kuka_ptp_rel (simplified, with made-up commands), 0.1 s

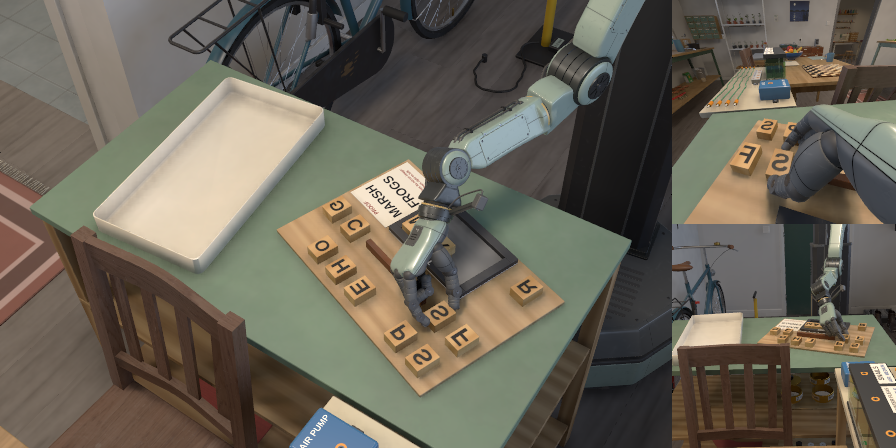R joints 25 21 70 33 -50 5, 734 -157 837, 31 50 -81, 86 -51 1, 28, tips 20 23 149, 20 88 150, 8 53 83, -13 49 74. Torso joints 696. Camera 1613 183 2130, -57 -35 -75, -46 88 -6

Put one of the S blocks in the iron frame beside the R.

PTP_REL {A1 0.04, A2 -0.14, A3 1.33, A4 -0.48, A5 -1.00, A6 0.77}
GRIP(13.0)
SET_middle({middle_x 0.0, middle_y 0.1, middle_z -1.5})
SET_ring({ring_x 0.0, ring_y 1.0, ring_z -1.1})
